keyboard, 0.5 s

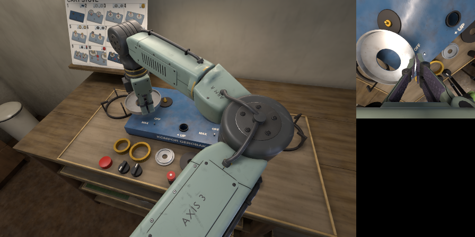R -141 418 433, 0 100 0, 40 0 -92, 2. Base. Camera 554, -6 74 67, 100 8 0

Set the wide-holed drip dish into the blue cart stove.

> d63 f4 w27 e4 x2
